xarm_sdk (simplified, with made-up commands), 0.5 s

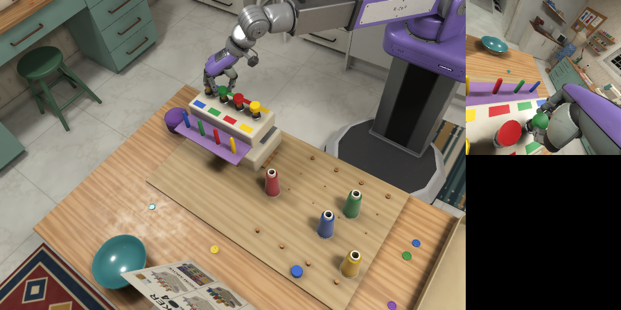R 710 -345 255, 0 1 -100, 72 -69 -1, 23, tips 14 28 122, 24 64 123, 6 66 123, -8 29 69, -16 30 59. Base. Camera 1230 266 1037, -37 -45 -81, -65 75 -11
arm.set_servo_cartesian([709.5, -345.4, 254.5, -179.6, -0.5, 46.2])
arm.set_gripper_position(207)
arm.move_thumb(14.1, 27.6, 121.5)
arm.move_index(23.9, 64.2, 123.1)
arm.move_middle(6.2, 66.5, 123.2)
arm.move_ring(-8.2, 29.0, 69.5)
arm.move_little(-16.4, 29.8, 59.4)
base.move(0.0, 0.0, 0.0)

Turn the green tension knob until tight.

arm.set_servo_cartesian([708.6, -346.5, 254.6, -179.9, -0.2, -18.3])
arm.set_gripper_position(64)
arm.move_thumb(19.1, 45.7, 116.5)
arm.move_index(22.2, 54.4, 121.1)
arm.move_middle(6.3, 55.2, 119.3)
arm.move_ring(-8.1, 28.4, 63.9)
arm.move_little(-16.4, 30.8, 58.4)
base.move(0.0, 0.2, 0.0)
